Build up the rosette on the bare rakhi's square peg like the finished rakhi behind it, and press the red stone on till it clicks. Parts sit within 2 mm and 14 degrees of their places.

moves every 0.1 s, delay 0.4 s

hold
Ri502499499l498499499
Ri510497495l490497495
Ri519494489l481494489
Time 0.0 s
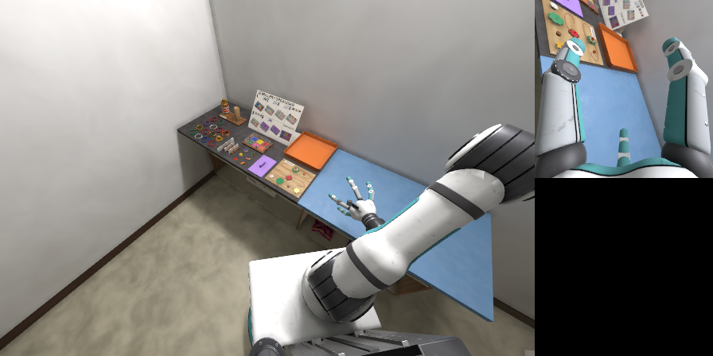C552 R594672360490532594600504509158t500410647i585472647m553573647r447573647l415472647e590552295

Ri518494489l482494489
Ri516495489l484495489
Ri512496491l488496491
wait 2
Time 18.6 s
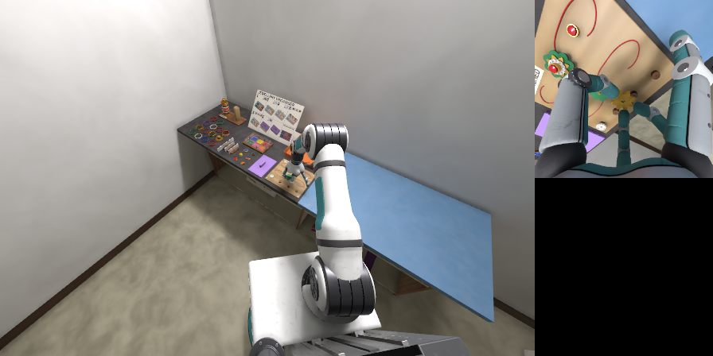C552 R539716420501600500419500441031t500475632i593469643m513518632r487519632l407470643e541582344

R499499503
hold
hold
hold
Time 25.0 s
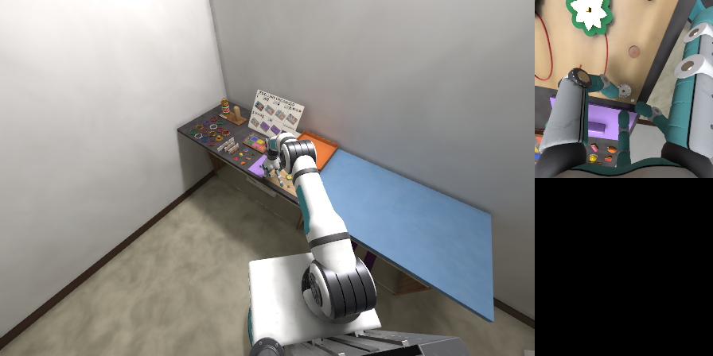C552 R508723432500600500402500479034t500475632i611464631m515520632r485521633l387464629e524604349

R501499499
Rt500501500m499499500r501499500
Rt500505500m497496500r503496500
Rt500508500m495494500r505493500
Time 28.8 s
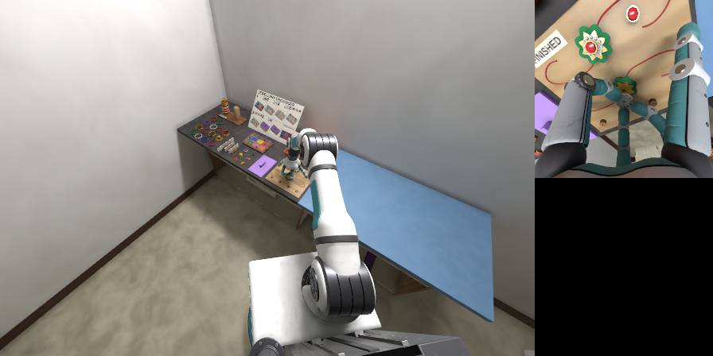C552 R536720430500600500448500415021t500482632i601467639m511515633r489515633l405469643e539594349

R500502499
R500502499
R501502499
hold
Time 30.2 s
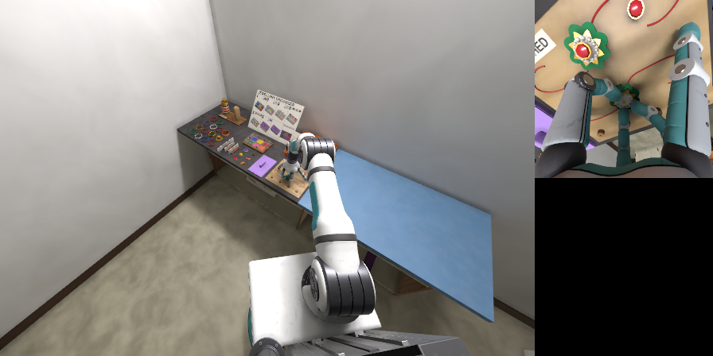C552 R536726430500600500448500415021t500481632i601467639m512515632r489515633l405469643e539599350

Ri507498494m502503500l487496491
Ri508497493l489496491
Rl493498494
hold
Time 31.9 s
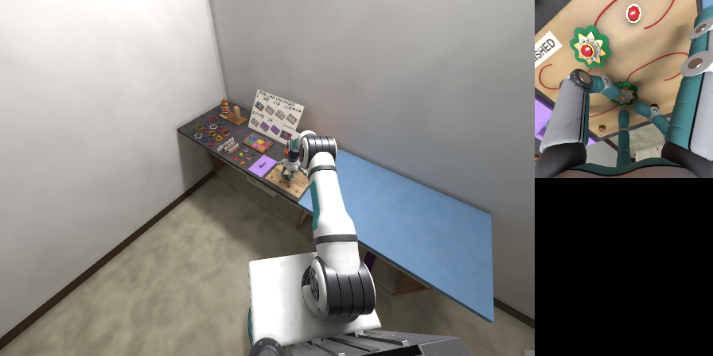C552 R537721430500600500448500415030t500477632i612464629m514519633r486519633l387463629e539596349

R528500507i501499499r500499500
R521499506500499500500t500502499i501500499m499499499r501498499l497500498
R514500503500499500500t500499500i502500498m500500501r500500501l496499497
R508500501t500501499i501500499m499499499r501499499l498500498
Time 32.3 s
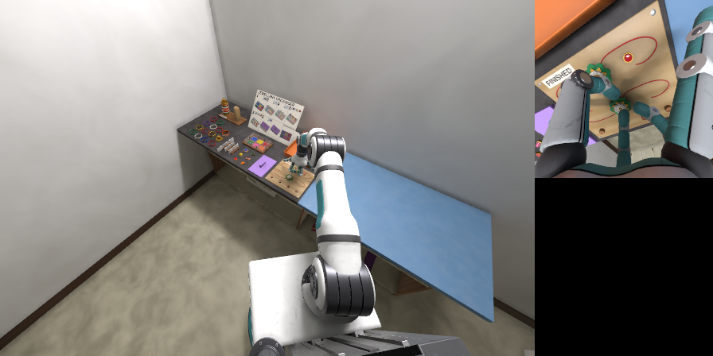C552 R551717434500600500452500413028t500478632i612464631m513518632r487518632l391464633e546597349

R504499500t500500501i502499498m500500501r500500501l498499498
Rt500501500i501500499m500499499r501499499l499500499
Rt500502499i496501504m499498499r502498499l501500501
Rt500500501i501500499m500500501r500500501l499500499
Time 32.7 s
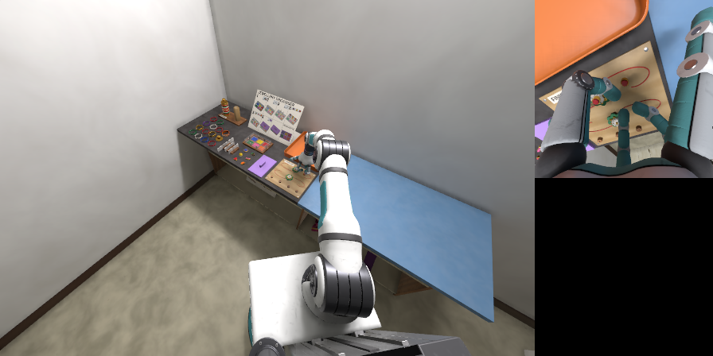C552 R560717437500600500454500411025t500480631i611464631m512517632r488516632l389464631e551601350

Ri501500499m500500501r500501501
Rr499501501
Rl498499498
R499499499l497499497
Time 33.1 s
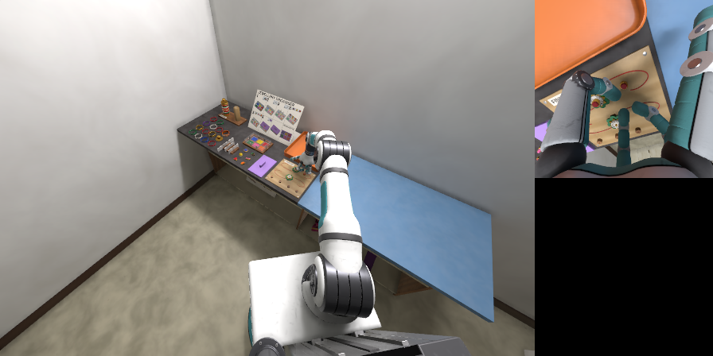C552 R561717437500600500454500411023t500480632i612464630m512516632r489516632l389464631e551602350

hold
Rl499499498
Rl498499498
hold
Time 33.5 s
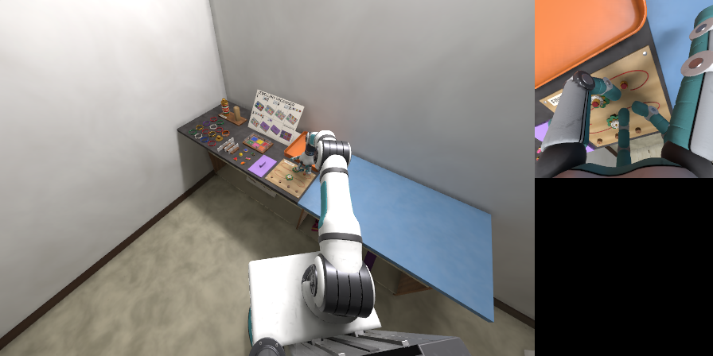C552 R561717437500600500454500411024t500480633i612464629m512516633r488516633l389464631e551602350

hold
Rl499500499
hold
hold
R501502499
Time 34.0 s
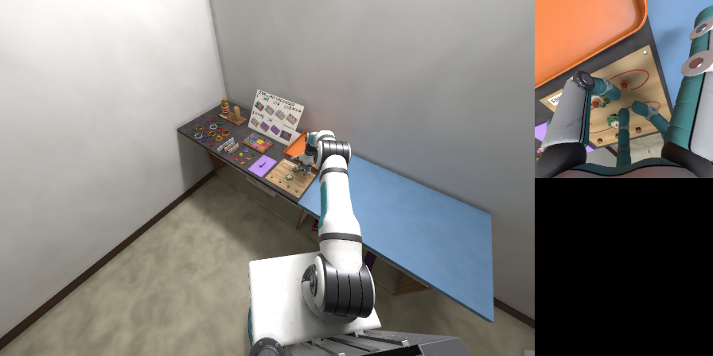C552 R561717437500600500454500411024t500480633i613464629m512516633r488516633l387463629e551602350

R501507499
R501515499
R501519499
R501518499
R500515499
R500510499
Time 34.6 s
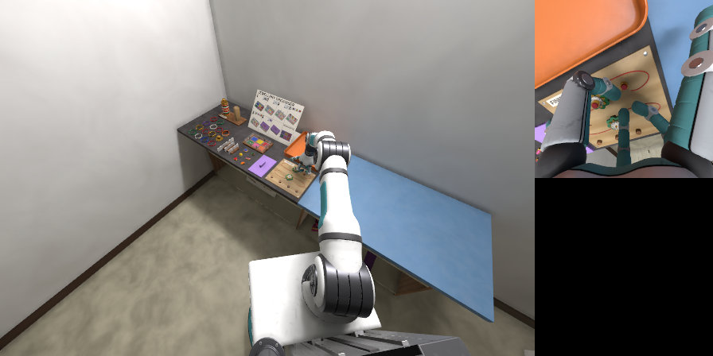C552 R561719437500600500454500411024t500480633i613464629m512516633r488516633l387463629e551603350

R500505499
R500502499
hold
hold
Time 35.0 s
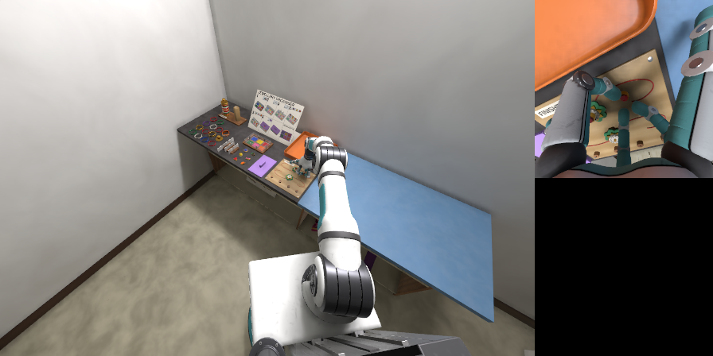C552 R561727437500600500454500411024t500480633i613464629m512516633r488516633l387463629e552610351

Rt500502500m499499500r501498500
Rt500505500m497496500r503496500
Rt500505500r503496500
Rt500505500m497496500r503496500
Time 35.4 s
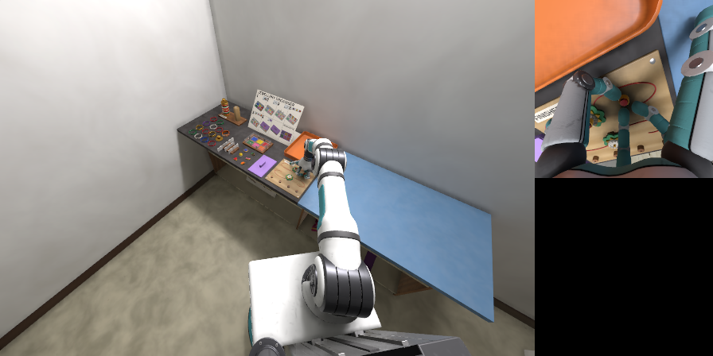C552 R561729437500600500454500411024t500480633i613464629m512516633r488516633l387463629e552611351

Rt500505500m497496500r503496500
Rt500505500m497496500r503496500
Rt500501500m499500500
Rt500504497i499500501m498497497r502497497l502500501
Rt500504496i496501504m498497496r502497496l504501504
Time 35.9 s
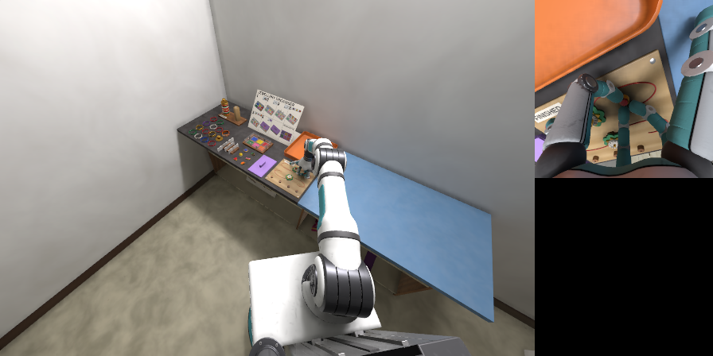C552 R561729437500600500454500411014t500485633i613464629m509512633r491512633l387463629e552611351

Ri494502505l506502505
Ri495501504
Rm498497498l502501502
Ri497501502
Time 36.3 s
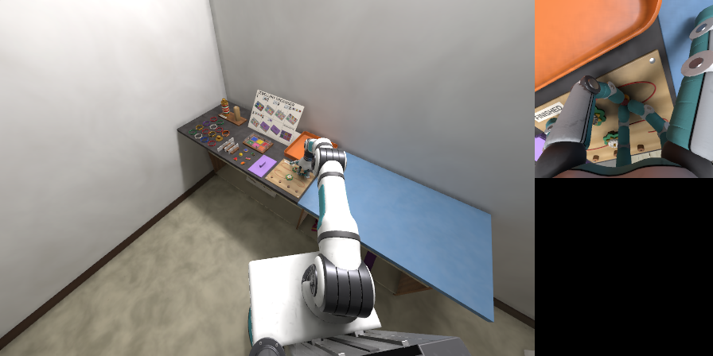C552 R561728438500600501454500411010t500487633i612464630m508511633r492510634l389464630e552611351

R501498498
R501494498
R500487499500501500500
R497476499500505500500i499501501l501500500
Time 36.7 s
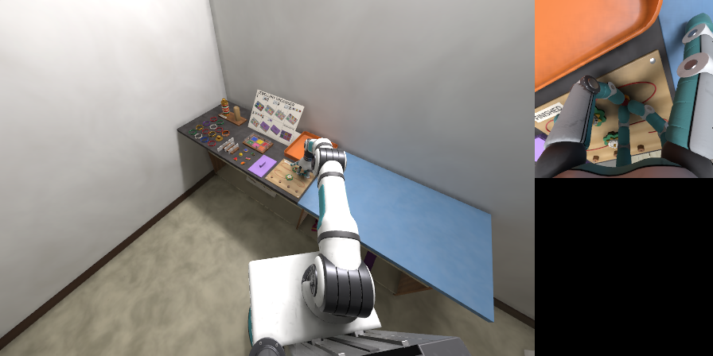C552 R561729437500600500454500411010t500487633i607465634m508511633r492511633l395466636e552611351

R491469497500509500500t500504497i497501502m497496497r503496497l502500501
R476475492500513500500t500505496i496501503l502501501
R462487487500515500500i496501503m497495496r503496496l506502504
R459495487500514500500t500506495i496501503m496495496r503495496l506502504
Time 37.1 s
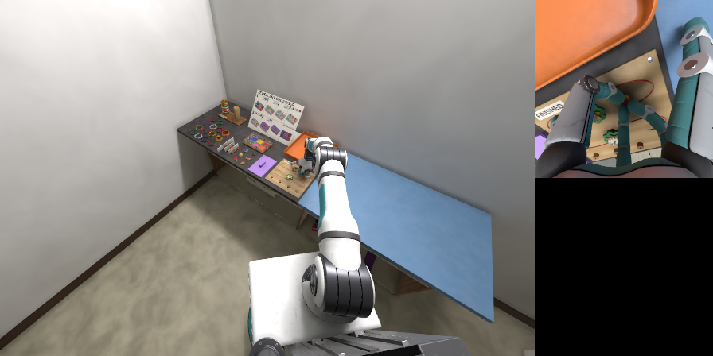C552 R561725437500600500452500412010t500487633i604466636m508511633r492511633l392465634e551606351

R464498488499512500500t500507495i496501503l506502504
R472500490499510500500i496501502m495494495r504494495l505502503
R479501492500507501500t500508494i497501502l505502503
R486499495500504501500i497501502m495493494r504493494l505502503
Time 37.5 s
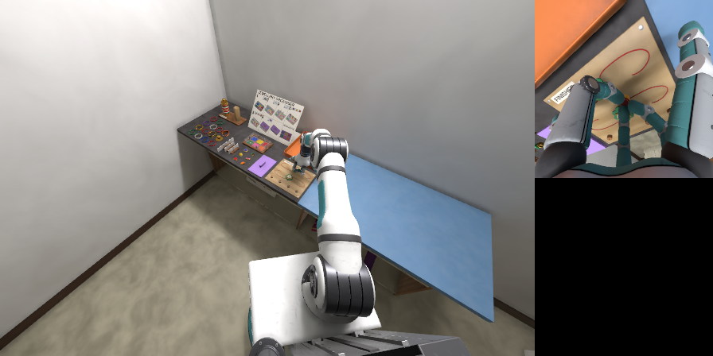C552 R551717434500600501438501422010t500487633i601467638m508511633r493511633l395466636e546597349

R492499497t500509493i496501502r505493494l504501503
R496499498m494492494l504501503
Ri497501501l505501503
Ri497501501
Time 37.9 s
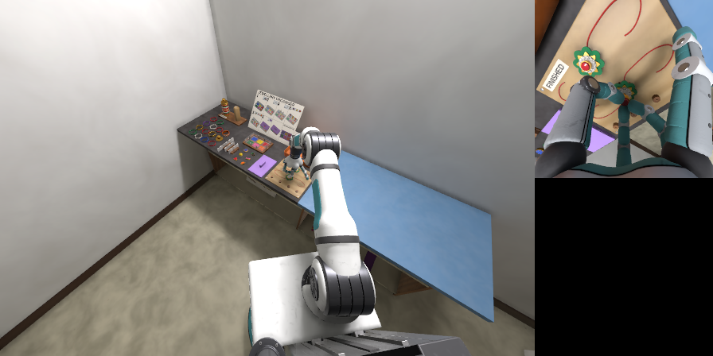C552 R538717430500600500427500432010t500488633i596469641m508511633r493511633l402468640e540593348

hold
hold
hold
hold
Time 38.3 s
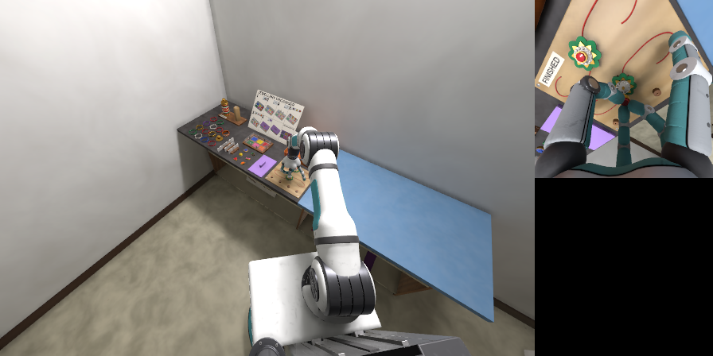C552 R536717430500600500426500433010t500488633i592470644m508511633r493511633l407470644e539592348

R502499499
hold
Ri499501501m494492493l501501500
hold
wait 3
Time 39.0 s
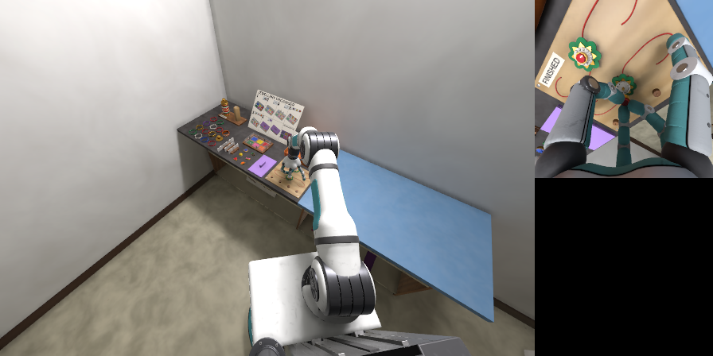C552 R536717430500600500426500433010t500488633i590471645m508511633r493510633l411471645e539592348

hold
R500505500500503500500
R500510501499505500500
R500512500499504500500
R500511499
R500507499
R500504499
R501503499
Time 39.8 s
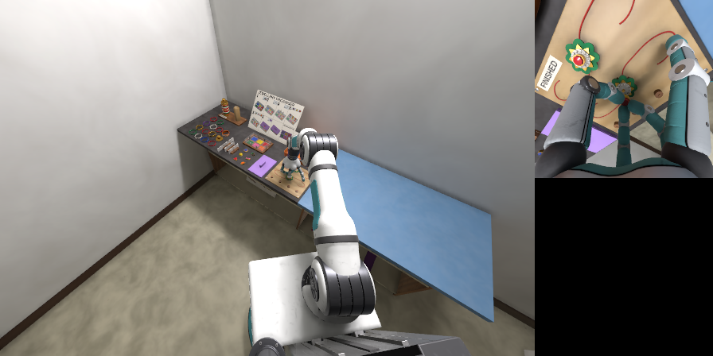C552 R536719430500600499423499436010t500488633i589471645m508511633r493510633l411471645e539595349

R501502499
hold
hold
R500501500
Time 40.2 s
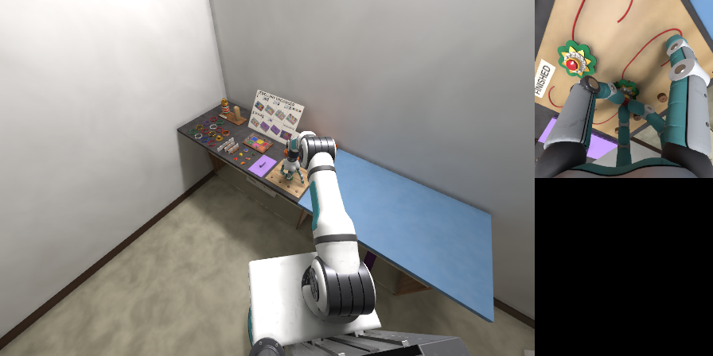C552 R536723430500600499422499437010t500488633i589471645m508511633r493510633l411471645e539598350

R501503500
R501504499
R501506499
R501507499
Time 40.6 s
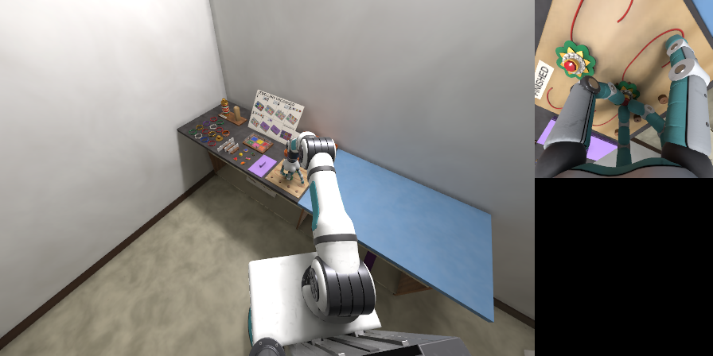C552 R536724430500600499422499437010t500488633i589471645m508511633r493510633l411471645e539599350

R501507499
hold
hold
R501507498
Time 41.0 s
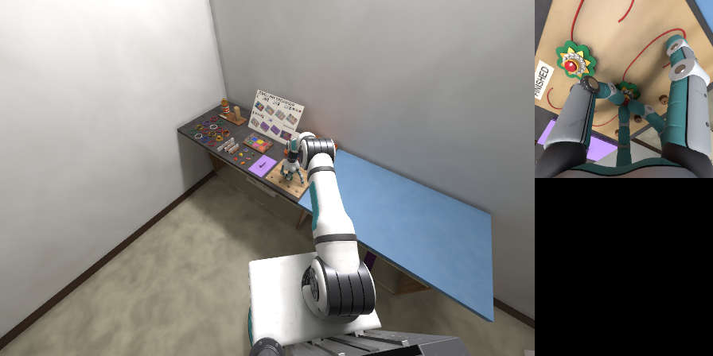C552 R536725431500600499422499437010t500488633i589471645m509511633r493511633l411471645e539600351

hold
hold
R501504498
R501501498
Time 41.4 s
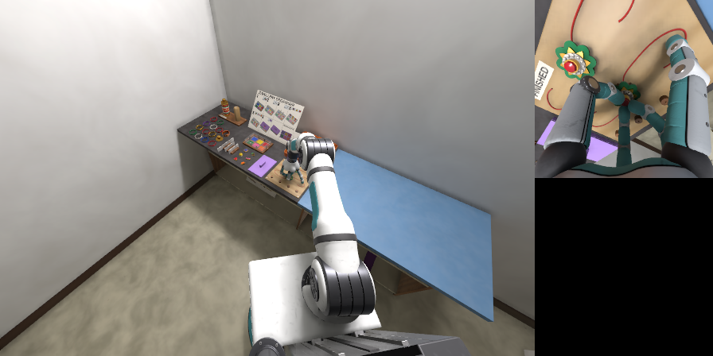C552 R536725431500600499422499437010t500488632i589471645m509511632r493511632l411471645e539600351

R501499498
R501497498
R501497498
hold
hold
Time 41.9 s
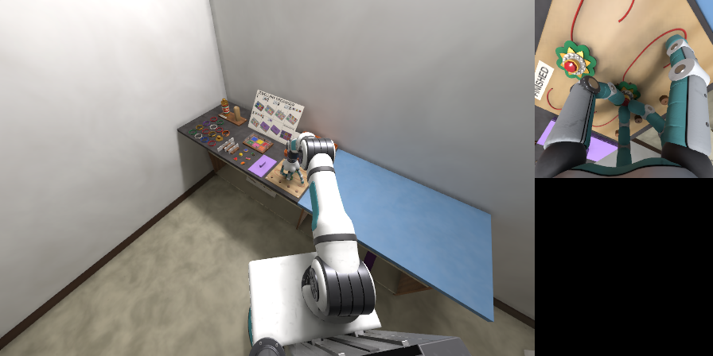C552 R536724431500600499422499437010t500488632i589471645m509511632r493511632l411471645e539600350

hold
hold
Rm493492492r503492494
hold
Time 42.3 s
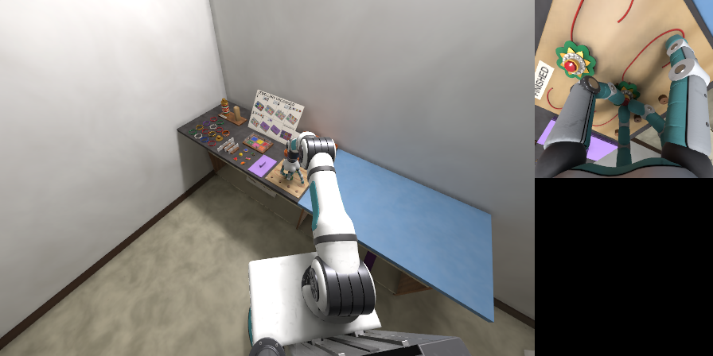C552 R536724430500600499422499437010t500488633i589471645m509511633r493511633l411471645e539599350

hold
hold
hold
hold
hold
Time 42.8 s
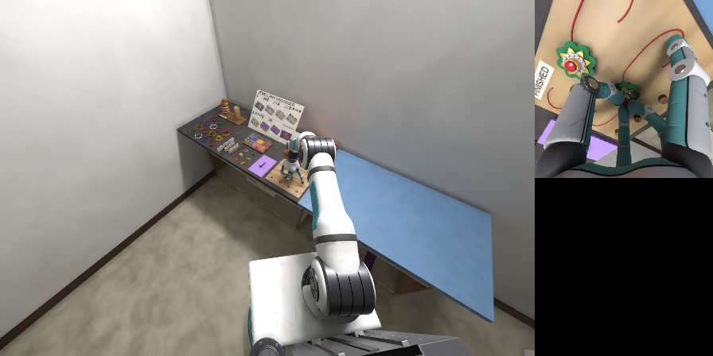C552 R536724430500600499422499437010t500488633i589471645m508511633r493510633l411471645e539599350

R500500499
R500501499t500507494m495494494r503495496
Rt500502498m498498498r501498499
Rt500499500m501500500r500501500
Rm501501500
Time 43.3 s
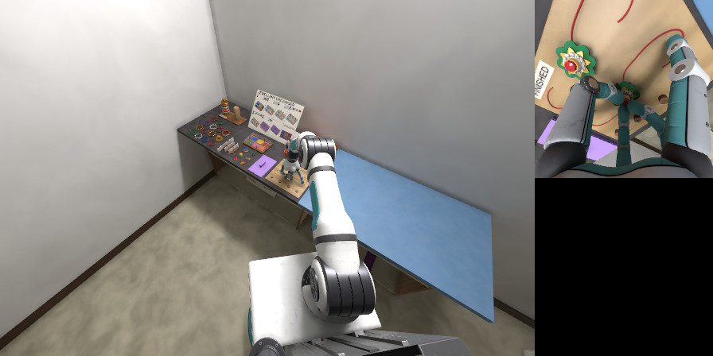C552 R536724430500600499422499437010t500488633i589471645m508511633r492510633l411471645e539599350

Rt500499500r499501500
Rt500498500m501502500r499502500
Rt500496500m502503500r498503500
Rt500494500i508497496m503504500r497505500l492497496
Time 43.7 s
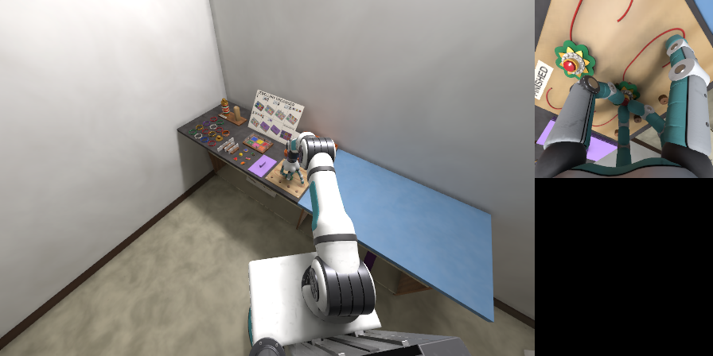C552 R536724430500600499422499437010t500487633i589471645m508511633r492510633l411471645e539599350

Ri515495491m502503500l487496492
Ri518494488r498502500l487496492
Rl488496491
Ri510497492l491497494
Ri506498495l493498495
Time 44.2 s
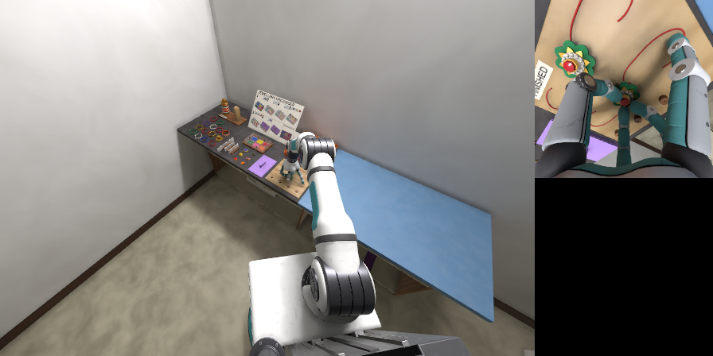C552 R536724430500600499422499437020t500482633i593470643m511515633r490514632l407470643e539599350

Rl495498496
Ri502499498l496499497
R501498499l497499497
R501494499
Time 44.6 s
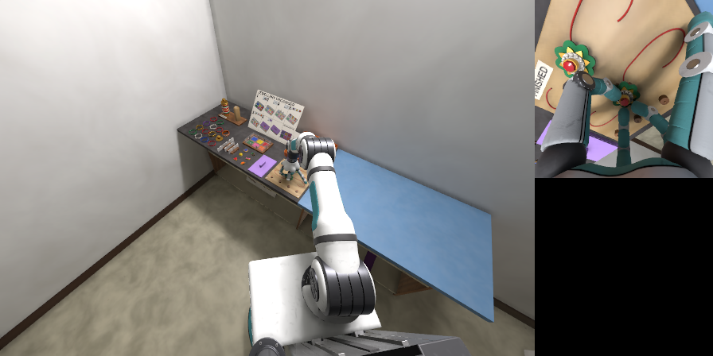C552 R536724430500600499422499437023t500480633i610464631m511516633r489515633l391465633e539599350

R501489499t500498500m501502500r499502500
R501479499t500495500m503504500r497505500
R500469498t500492500m505507500r495507500
R500461495506500501500t500490500m506508500r494509500
R501457490512500501500t500489504m507509504r493509504
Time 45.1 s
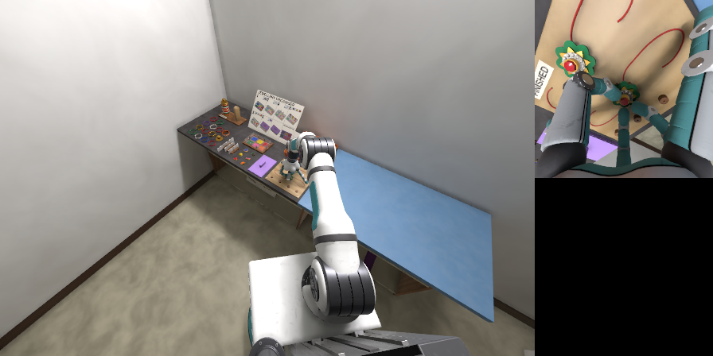C552 R536724430500600499422499437023t500480633i612463629m511516633r489515633l388464630e539598350

R502456484515500501500t500490507m507510508r493509508
R501459480516500501500t500490511m505507509r493509511
R501465480516500500500t500492509m505507509r496505508
R501470482514500500500r497504505
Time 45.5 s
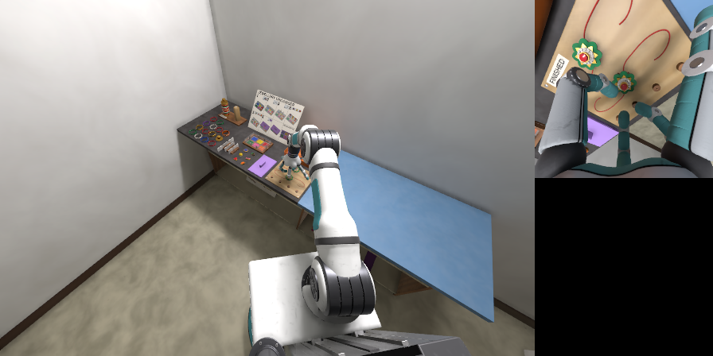C552 R536711429499600503422501437038t500472633i612463629m516522632r484522632l387464629e539587346

R501476485510500501500
R501482488508500501500
R501488492506500500500
R501492495503500500500
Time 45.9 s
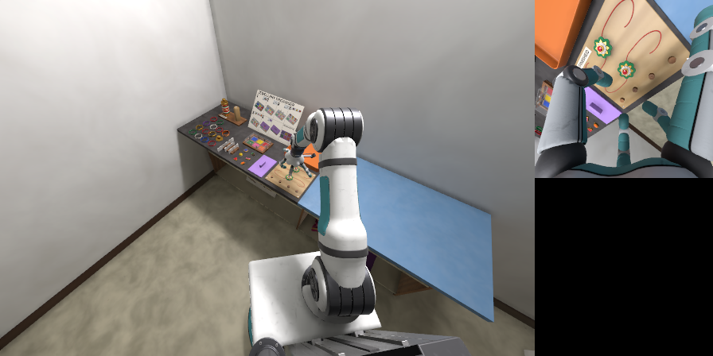C552 R536694423499596527422516439065t500459644i612463629m523532642r476533643l387464629e539563332

R501495497
R501498499
hold
hold
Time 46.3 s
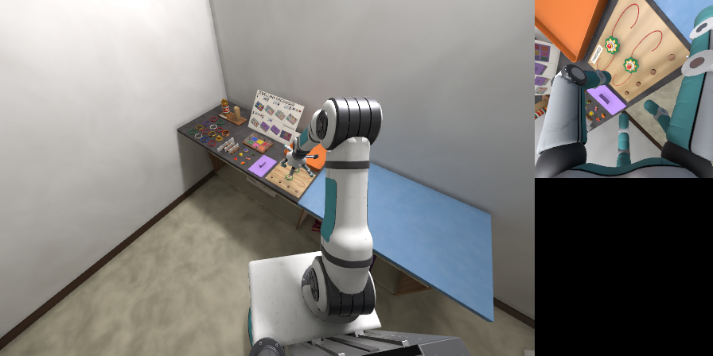C552 R536685418498592540422524442070t500457646i612463629m525535645r475535645l387464629e540553324

hold
hold
hold
R501499499
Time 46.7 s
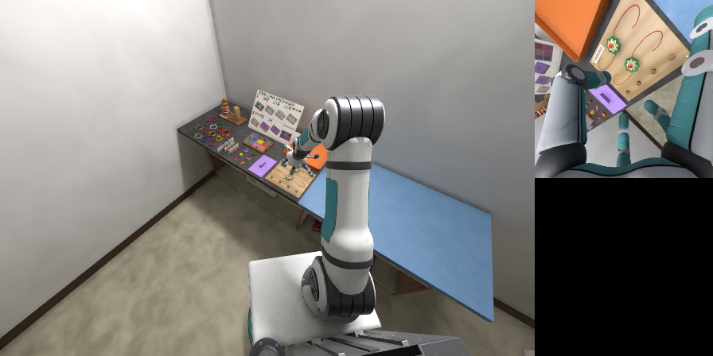C552 R536684418498591540422524442070t500457646i612463629m525535645r475535645l387464629e540553323

hold
hold
hold
R501499499501500500500
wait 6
